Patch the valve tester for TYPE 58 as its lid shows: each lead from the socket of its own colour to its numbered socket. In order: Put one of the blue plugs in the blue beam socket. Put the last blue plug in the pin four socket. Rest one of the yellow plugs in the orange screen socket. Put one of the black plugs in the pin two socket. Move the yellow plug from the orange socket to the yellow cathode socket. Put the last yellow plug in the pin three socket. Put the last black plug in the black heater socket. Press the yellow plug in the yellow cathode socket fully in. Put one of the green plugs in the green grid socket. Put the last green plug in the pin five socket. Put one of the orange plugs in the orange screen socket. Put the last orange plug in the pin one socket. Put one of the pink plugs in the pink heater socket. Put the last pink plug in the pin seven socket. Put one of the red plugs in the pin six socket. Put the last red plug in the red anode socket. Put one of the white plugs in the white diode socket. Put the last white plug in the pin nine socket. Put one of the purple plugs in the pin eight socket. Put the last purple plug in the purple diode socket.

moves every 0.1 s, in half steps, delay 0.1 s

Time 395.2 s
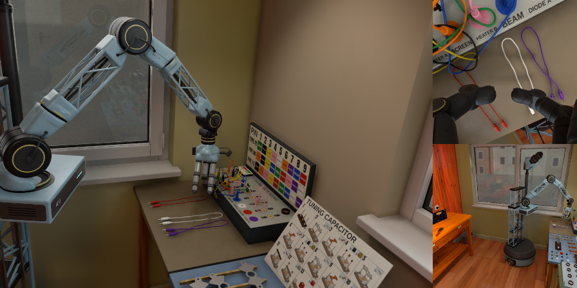C520 R503679622504600492490492401020t500475658i530621661m500519659r470623658e431529584

R387542510500472503500i500504496r500501499
R389542509499472504500r500501500
R387542510499472504500e480494515
R387544508501472506500i500505496e482496516
R390542507502472504500e478500523
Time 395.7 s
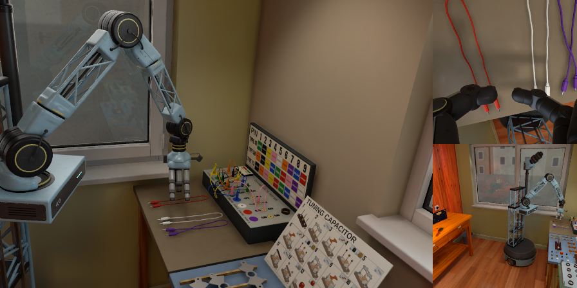C520 R470692625504600493519492402020t500477658i530621660m500520660r470625656e421525589

R394540508500472503500i500503497e474502531
R407534509500476503500e477504531
R425528506500482503500e481506526
R448520503500488503500e487506518
R466512503499492502500e493504512
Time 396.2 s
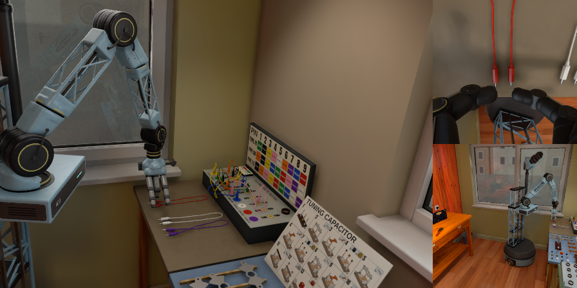C520 R447700627504600494538493408020t500477658i530625657m500520660r470625657e416525596

R484506500500496500500e498502506
R496502499
hold
hold
hold
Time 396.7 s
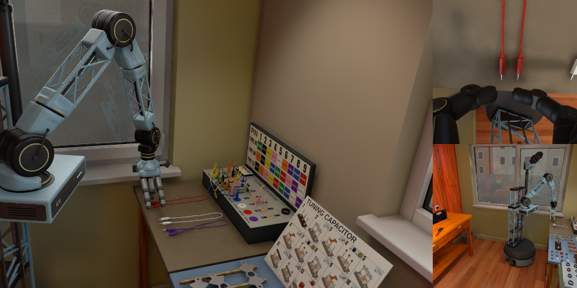C520 R442702627504600494542493409020t500477658i530625657m500520660r470625657e415526597

R509504505497500500500
R521510512494500498500
R533518520491500495500
R539522525488500493500
R533526520488500495500
